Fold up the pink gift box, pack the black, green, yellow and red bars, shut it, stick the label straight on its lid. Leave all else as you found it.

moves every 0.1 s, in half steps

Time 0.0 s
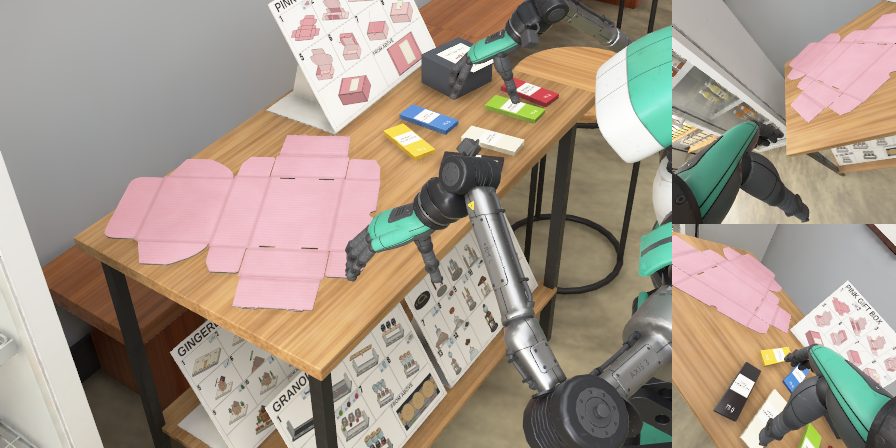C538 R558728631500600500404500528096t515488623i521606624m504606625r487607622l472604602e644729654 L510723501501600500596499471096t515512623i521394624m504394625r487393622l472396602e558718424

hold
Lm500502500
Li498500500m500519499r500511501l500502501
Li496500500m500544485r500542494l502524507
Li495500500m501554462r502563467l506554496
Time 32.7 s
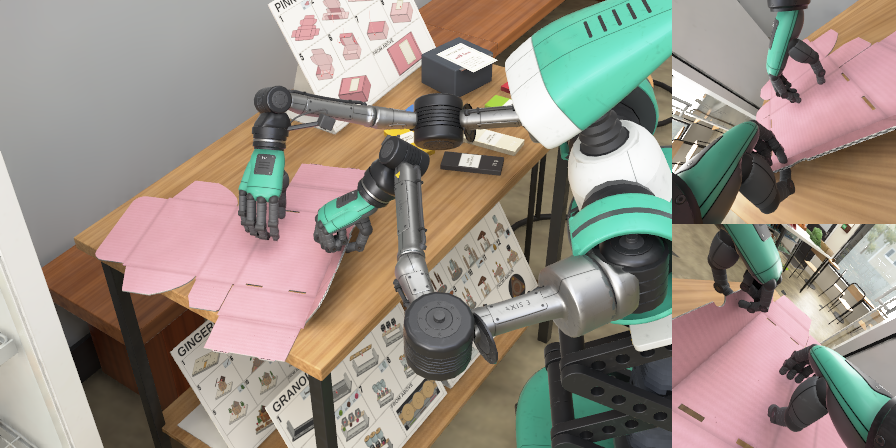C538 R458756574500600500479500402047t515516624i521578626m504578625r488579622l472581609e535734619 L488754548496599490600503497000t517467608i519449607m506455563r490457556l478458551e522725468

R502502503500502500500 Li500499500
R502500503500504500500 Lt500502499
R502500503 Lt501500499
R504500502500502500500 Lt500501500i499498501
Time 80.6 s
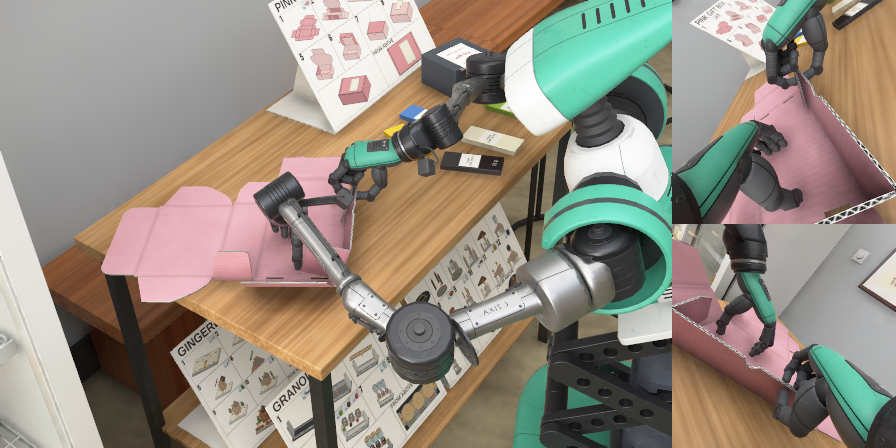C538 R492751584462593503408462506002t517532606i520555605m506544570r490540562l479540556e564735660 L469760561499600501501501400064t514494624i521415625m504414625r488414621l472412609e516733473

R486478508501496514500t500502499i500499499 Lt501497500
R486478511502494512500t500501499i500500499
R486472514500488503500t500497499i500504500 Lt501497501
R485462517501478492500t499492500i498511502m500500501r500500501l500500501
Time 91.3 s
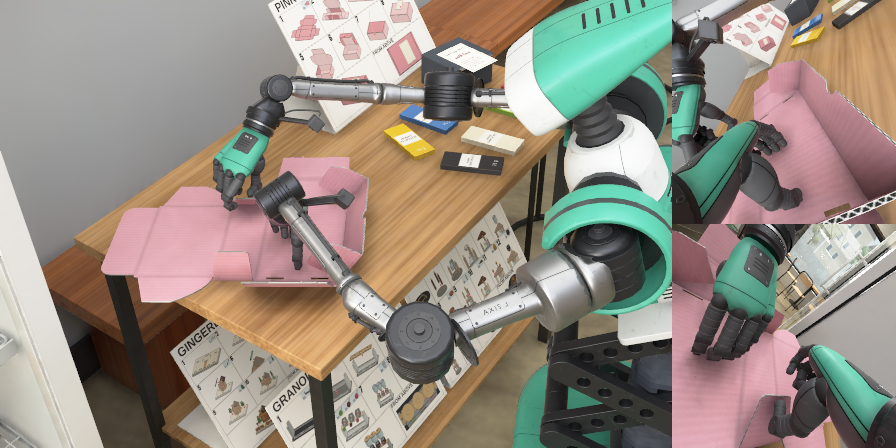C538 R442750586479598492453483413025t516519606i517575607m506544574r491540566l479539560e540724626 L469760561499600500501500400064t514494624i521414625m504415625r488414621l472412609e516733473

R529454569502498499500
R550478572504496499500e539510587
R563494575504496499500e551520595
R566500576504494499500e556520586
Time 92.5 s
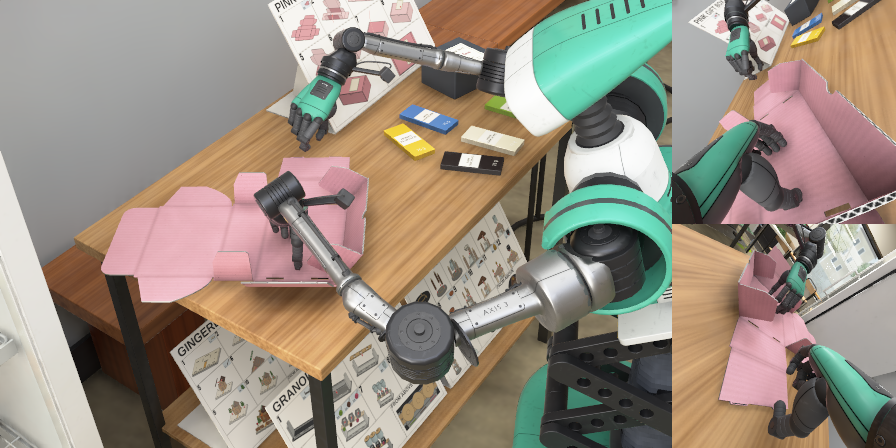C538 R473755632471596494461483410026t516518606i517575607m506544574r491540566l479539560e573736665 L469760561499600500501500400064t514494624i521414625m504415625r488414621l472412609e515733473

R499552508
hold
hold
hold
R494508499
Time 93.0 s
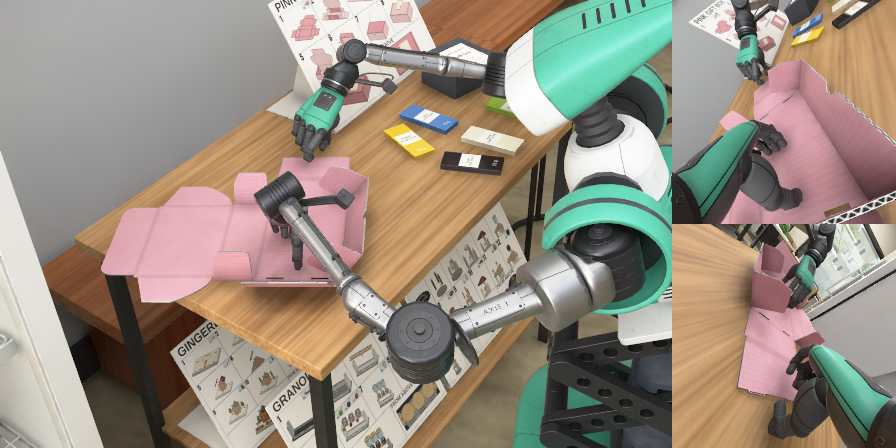C538 R474761633471596494461483410026t516518606i517575607m506544574r491540566l479539560e574737666 L469760561499600500501500400064t514494624i521414625m504415625r488414621l472412609e516733473

R494512499
R494514502
R494516502
R496516501
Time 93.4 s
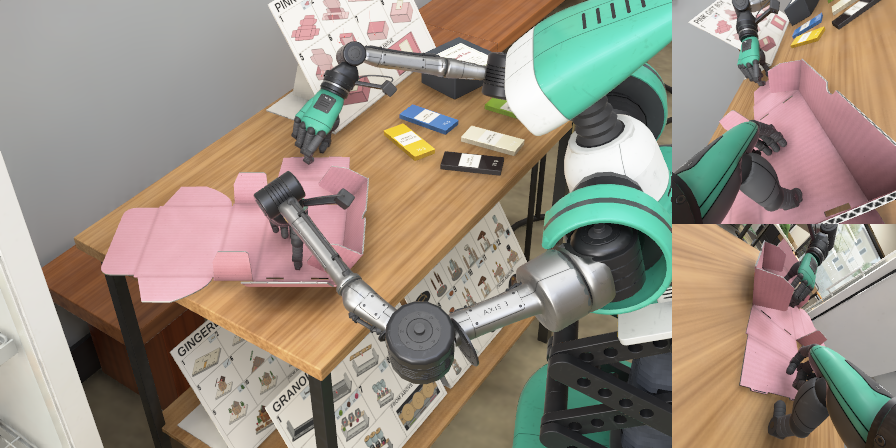C538 R474763634471596494461483410026t516518606i517575607m506544574r491540566l479539560e574738666 L469760561499600500501500400064t514494624i521414625m504415625r488414621l472412609e516733473

R496516501
R496514501
R494504499
hold
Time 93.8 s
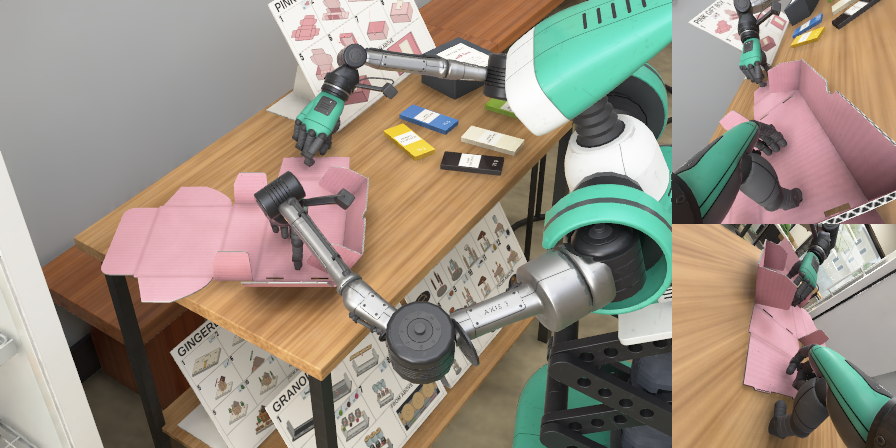C538 R474764633472596494461483410026t516519606i517575607m506544574r491540566l479539560e574738666 L469760561499600500501500400064t514494624i521414625m504415625r488414621l472412609e516733473

Rt501500500
hold
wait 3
R493506495
R494506489
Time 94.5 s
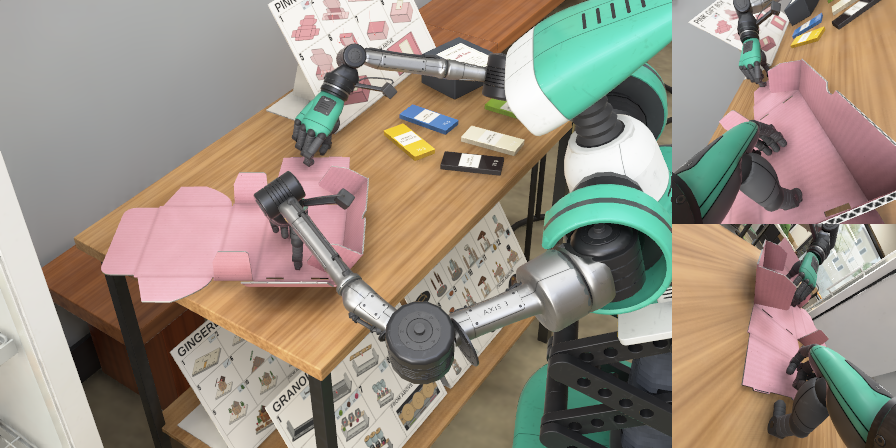C538 R474764633471596494461483410026t517519606i517575607m506544574r491540566l479539560e574739666 L469760561499600500501500400064t514494624i521414625m504415625r488414621l472412609e515733473

R496504488
R494504489500502500500
R494506489
R494506489
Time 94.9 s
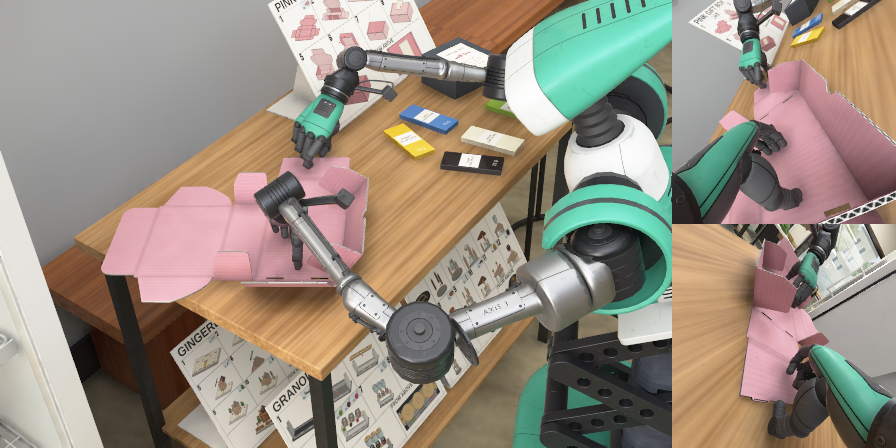C538 R474764631471596495460483410026t516518607i517575607m506544574r491540566l479539560e574739666 L469760561499600500501500400064t514494624i521414625m504415625r488414621l472412609e516733473

R496504501
R494506502
hold
hold
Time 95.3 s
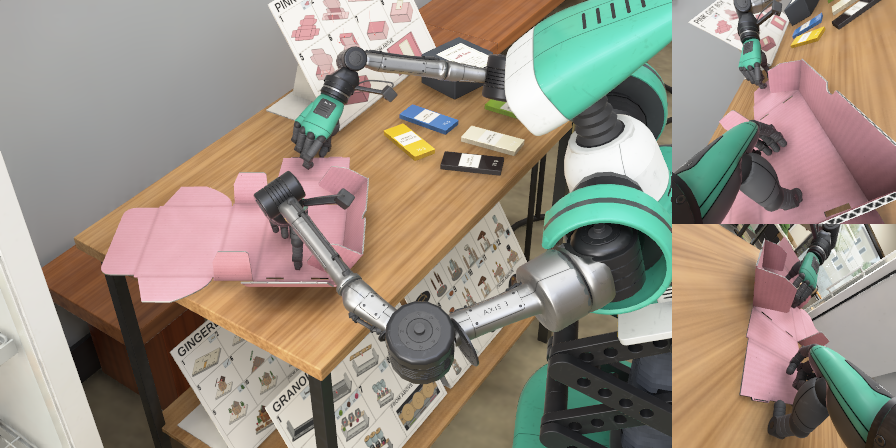C538 R474764631471596495460483410026t516518606i517575607m506544574r491540566l479539560e574739665 L469760561499600500501500400064t514494624i521414625m504415625r488414621l472412609e516733473

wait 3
R495506494
R494506487500498500500
R494506487t500501500
hold
R493508488499500498500
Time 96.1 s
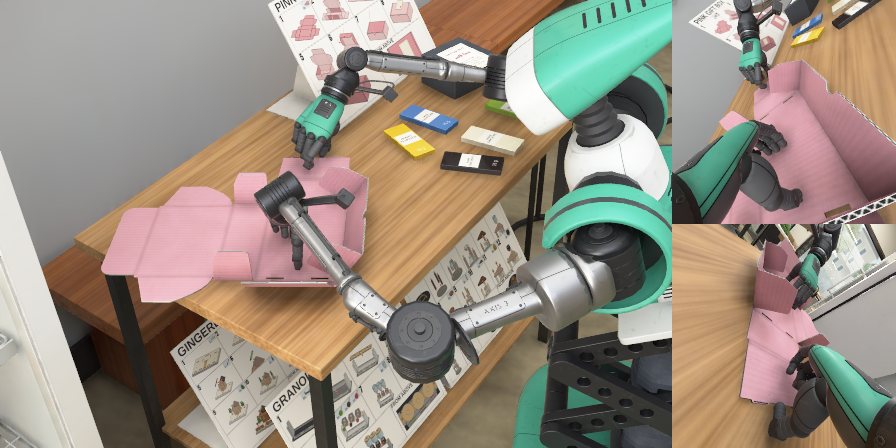C538 R474763630471595495461483410028t515517607i517575607m506544574r491540566l479539560e574739665 L469760561499600500501500400064t514494624i521415625m504415625r488414621l472412609e516733473

R493508488t501503499
R493506488
R493502488t502504498
R493498488t502505498
R493494485
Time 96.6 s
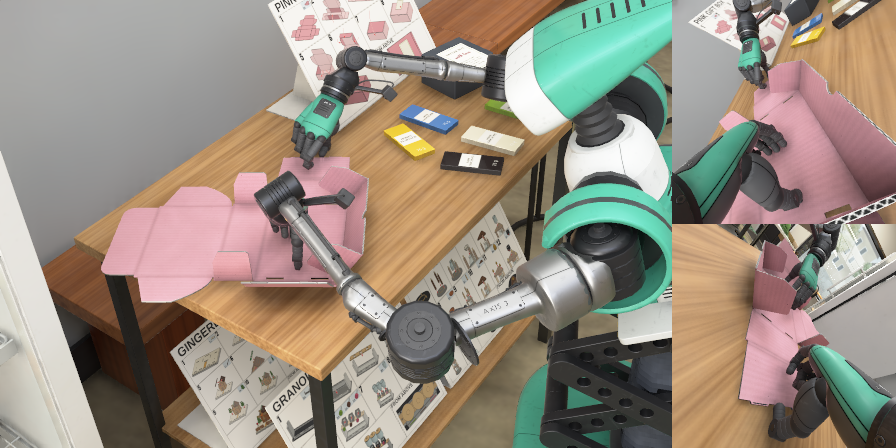C538 R474763630471596495461483410029t515516608i517575607m506544574r491540566l479539560e574739665 L469760561499600500501500400064t514495624i521415625m504416625r488414621l472412609e516733473

R493490485t502506497
R493488485
R493486485t503507496
R493486482
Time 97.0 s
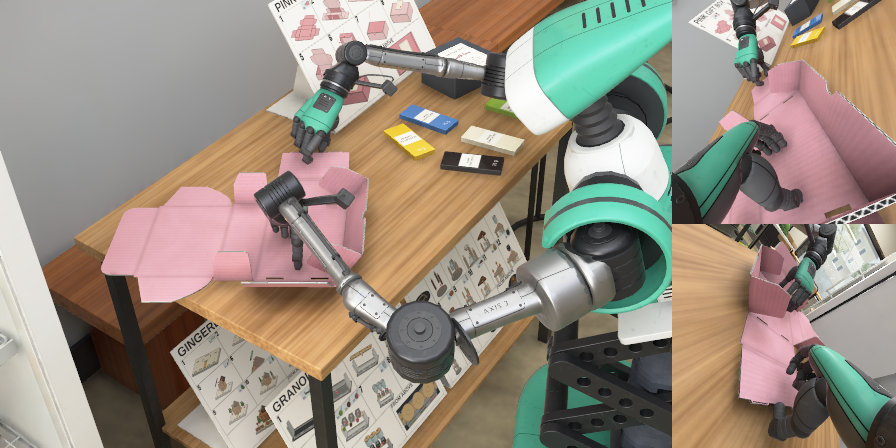C538 R474759630471595495461483410028t515517608i517575607m506544574r491540566l479539560e573738665 L469760561499600500501500400064t514495624i521415625m504416625r488414621l472412609e516733473

R493488482t503507495
R494490479
R494490479
R492492481t504504497
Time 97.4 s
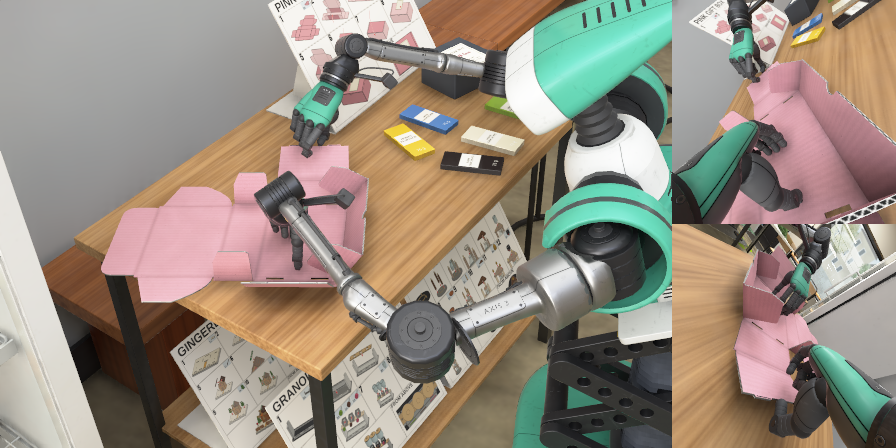C538 R474755629471595495461483410024t516521605i517575607m506544574r491540566l479539560e573736665 L469760561499600500501500400064t514495624i521415625m504416625r488414621l472412609e516733473

R492494481
R492496481
R492498481t504501499
R493498482t504499500
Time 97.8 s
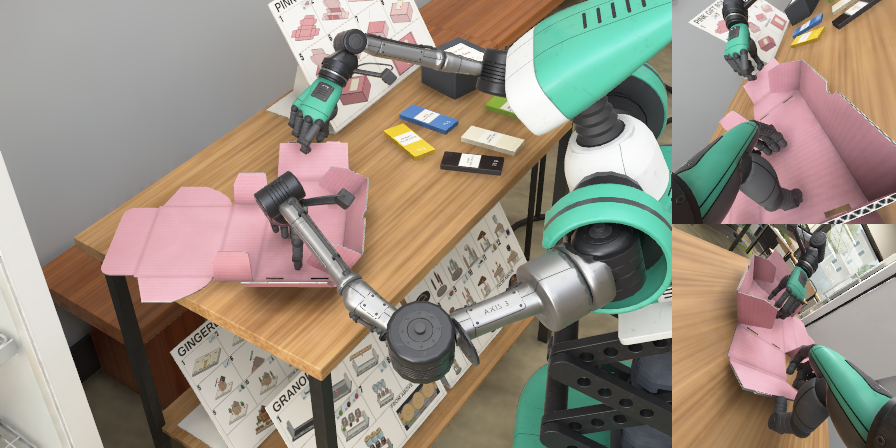C538 R473752627471595494461483410022t517523604i517575607m506544574r491540566l479539560e571735665 L469760561499600500501500400064t514494624i521415625m504415625r488414621l472412609e516733473

hold
R494508489t503498501
Rt503497501
hold
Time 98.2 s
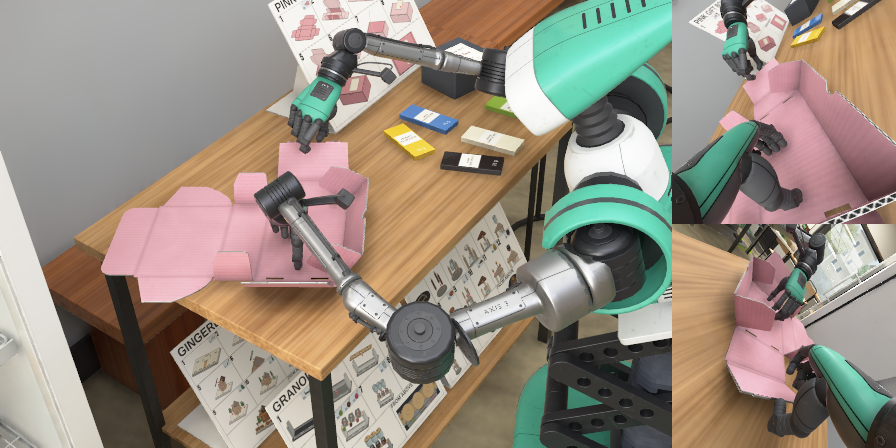C538 R473751626471595494461483410025t517520606i517575607m506544574r491540566l479539560e571735664 L469760561499600500501500400064t514494624i521415625m504415625r488414621l472412609e516733473

Rt503498501
hold
R496510495
R497512500t502500500
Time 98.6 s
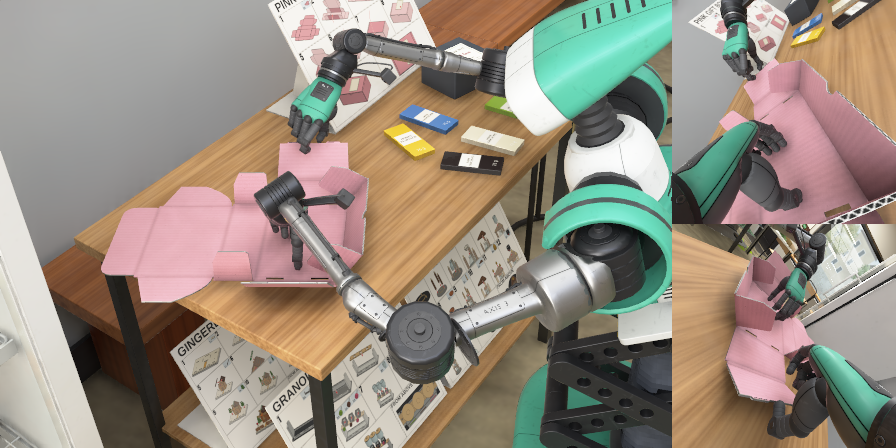C538 R473751626471595494461483410027t517518607i517575607m506544574r491540566l479539560e571735664 L469760561499600500501500400064t514494624i521415625m504415625r488414621l472412609e516733473

R497516510
R497526522
R497540528t500501500
R496550524t498501500
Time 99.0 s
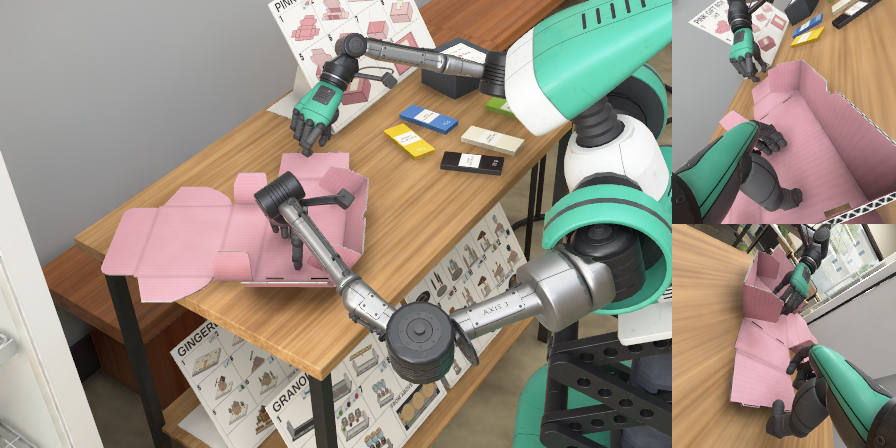C538 R474757630471595494461483410026t518518606i517575607m506544574r491540566l479539560e573737665 L469760561499600500501500400064t514494624i521414625m504415625r488414621l472412609e516733473

R497554515t498500500
R495546504
R493528488
R494510477500500497500
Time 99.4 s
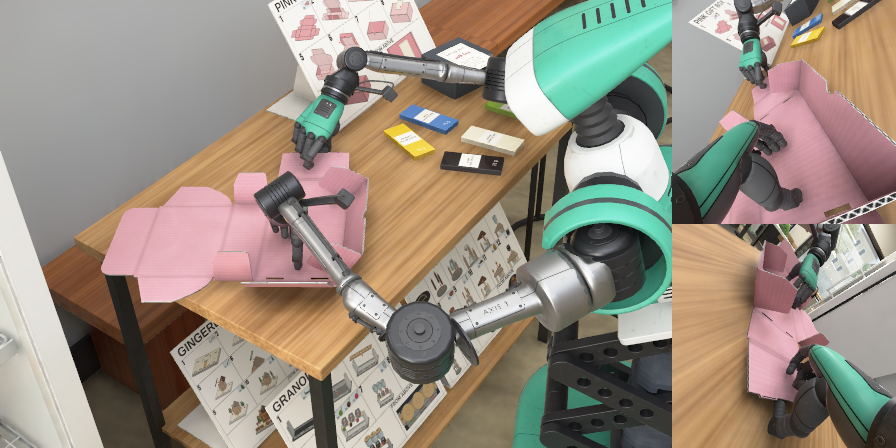C538 R474764630471596494461482410026t516518606i517575607m506544574r491540566l479539560e574740665 L469760561499600500501500400064t514494624i521414625m504415625r488414621l472412609e516733473

R494492479
R493478488499500498500
R495468491496498498500
R496462488496494498500
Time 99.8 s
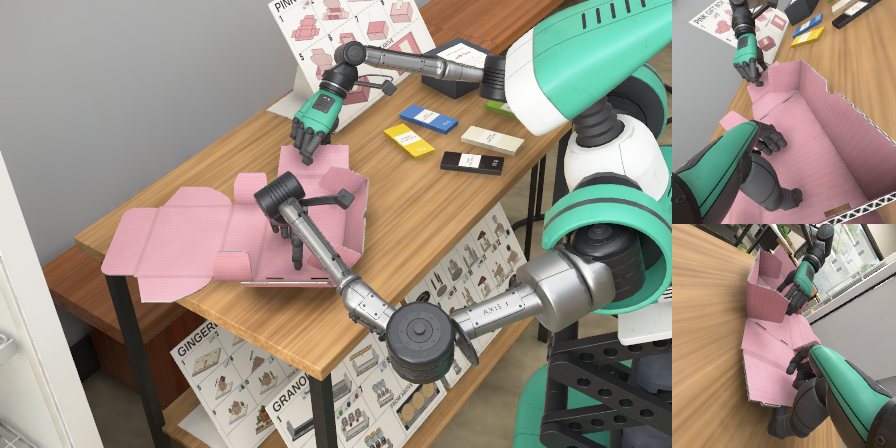C538 R474759627472596493461482410026t516518606i517575607m506544574r491540566l479539560e572739664 L469760561499600500501500400064t514494624i521414625m504415625r488414621l472412609e516733473

R493456485494492499500e485480497
R495454481493492498500
R493448472492496496500t500501500
R492442461492498496500
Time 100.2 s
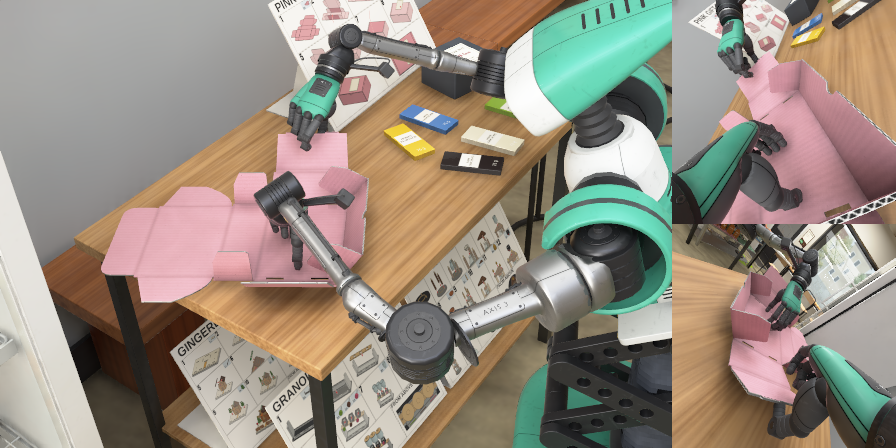C538 R473746621474595486465477409026t517518607i517575607m506544574r491540566l479539560e569735663 L469760561499600500501500400064t514494624i521415625m504415625r488414621l472412609e515733473

R490440452492498496500
R491444443490498497500
R490450433490500500500t499501499
R489460422491500502500
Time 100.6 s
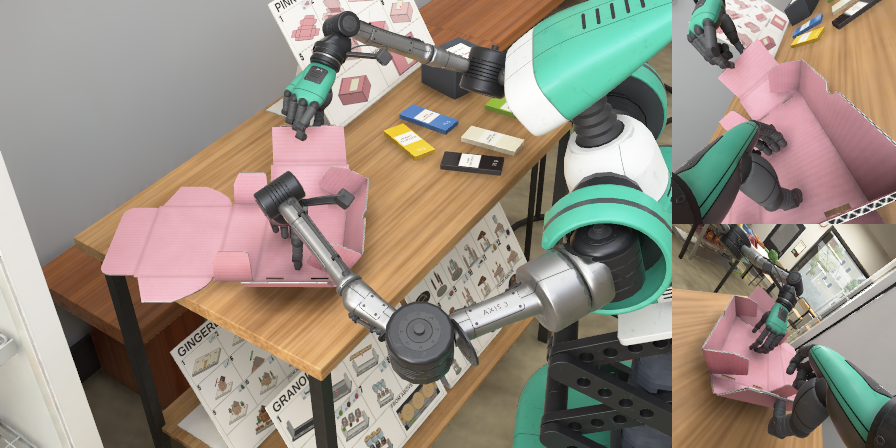C538 R473735610474595480466472410026t516519607i517575607m506544574r491540566l479539560e563732659 L469760561499600500501500400064t514494624i521415625m504415625r488414621l472412609e515733473

R488474415491500502500e478494482
R487488410491500502500e479498481
R488498408491500502500e478506476
R489500429491500502500e484506480
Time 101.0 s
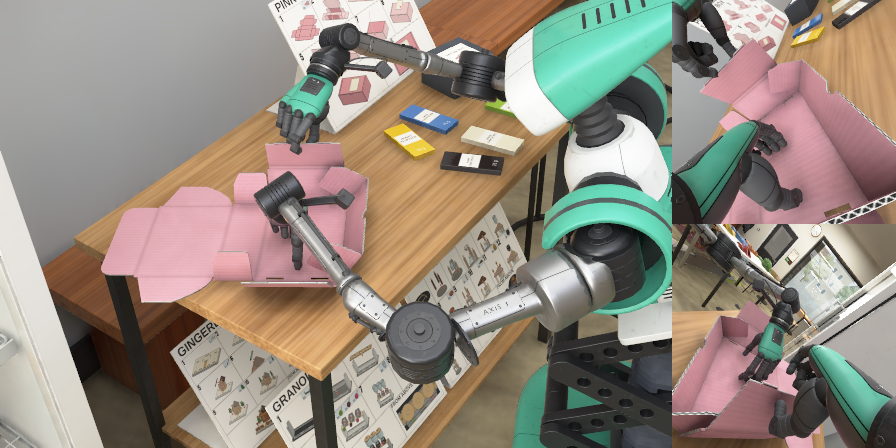C538 R471730589472593474467465412025t515519606i517575607m506544574r491540566l479539560e558731655 L469760561499600500501500400064t514494624i521414625m504415625r488414621l472412609e516733473

R494488499497500500500t501500500
R499466557504500499500
R498442565507500497500
R497436541507500497500t501499500
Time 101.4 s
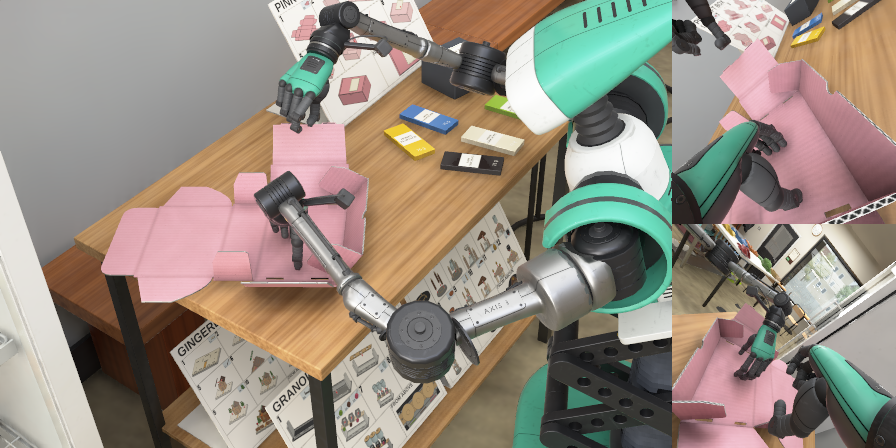C538 R472720598473593476467468411025t516519606i517575607m506544574r491540566l479539560e557727655 L469760561499600500501500400064t514494624i521415625m504415625r488414621l472412609e516733473

R494460518t500499500
R492492506503500498500
hold
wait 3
Rt500498503i499504502m500500502
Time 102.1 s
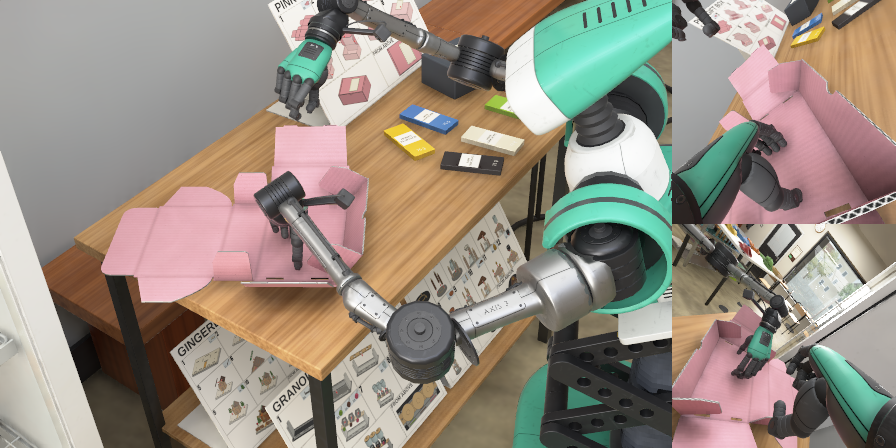C538 R472717599474594478466470411026t516518606i517575607m506544574r491540566l479539560e556723654 L469760561499600500501500400064t514494624i521414625m504415625r488414621l472412609e516733473

Rt501488511i499518506m499506517r499500506l500500502
Rt501471513i501534505m497534537r497513533l500502520
Rt500458503i504542499m497564535r495551548l495528543
Rt496460490i505535493m499574514r496582531l490568533
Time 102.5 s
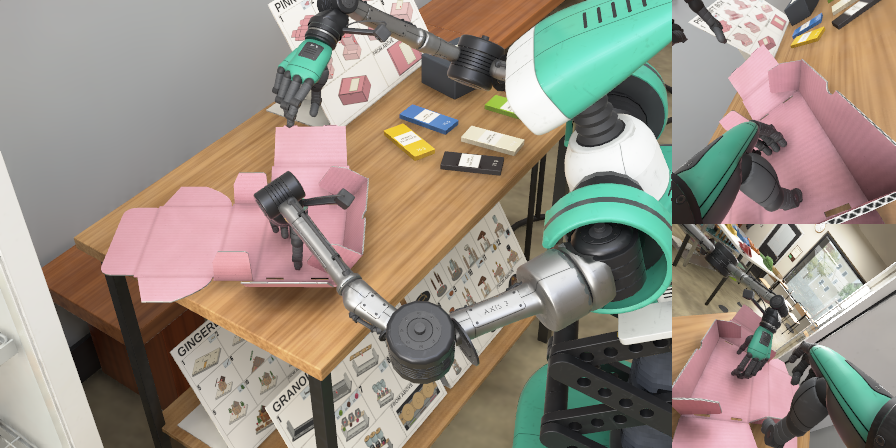C538 R472717599474594478466470411089t517489620i517610614m503577613r487555603l478542585e556723654 L469760561499600500501500400064t514494624i521414625m504415625r488414621l472412609e516733473

Rt497475488m501549498r498574503l489581500
Rt499489492r502540489l493554481
Ri501502499m500509496r502514492l501519486
Ri501500501m500504498r502504498l503504496
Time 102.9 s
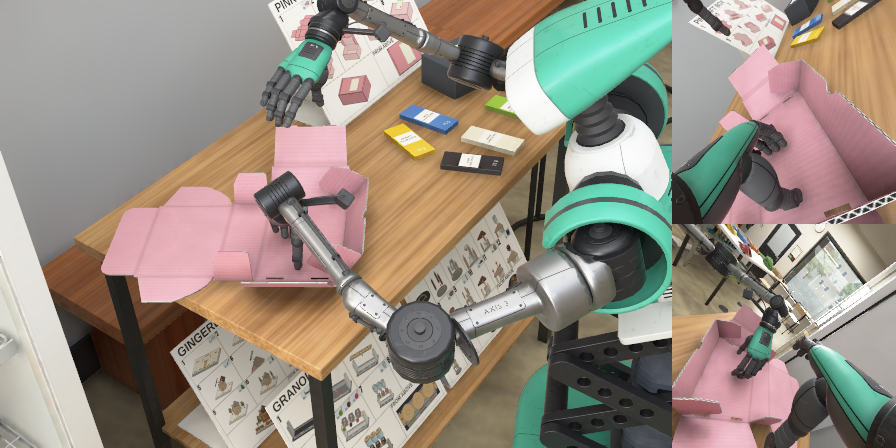C538 R472717599474594478466470411096t515464608i521629607m504627610r487629606l468622587e556723654 L469760561499600500501500400064t514494624i521414625m504415625r488414621l472412609e516733473

R489508499498510494500t500500498i501500500m500503498r501502499l502502498
R482512497493522485500t500500499i500499501m500501500l500502498
R476516496492528481500
R473518496492530481500m500499501r500499501
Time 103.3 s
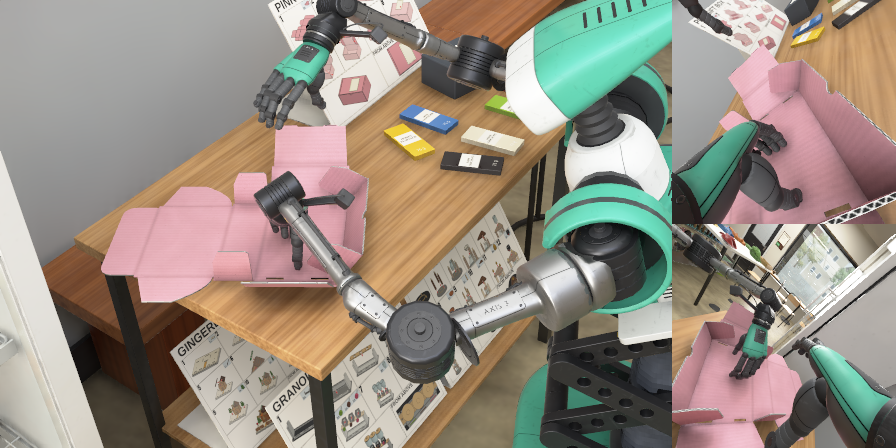C538 R470718598479595478452470417096t515464607i521629608m504630609r488631605l470624585e556723654 L469760561499600500501500400064t514494624i521414625m504415625r488414621l472412609e516733473

R475518494492530481500t500501501
R476516496491530479500t500500501i500499501
R476516496491530479500t500501501i500498501e497490500
R476516496492530481500i500499501m500499501r500499501l500499501
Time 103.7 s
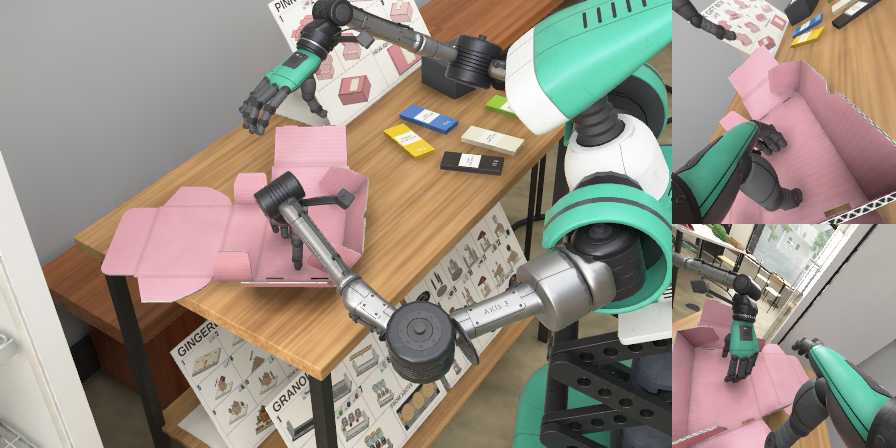C538 R466721597488596476431474432096t515465608i521628609m504629610r488629606l470624585e555721653 L469760561499600500501500400064t514494624i521414625m504415625r488414621l472412609e516733473

R476518496492530481500t500501501
R475516494492530481500
R476516496492530481500
R476518499492530481500i500499501m500499501r500499501l500501499
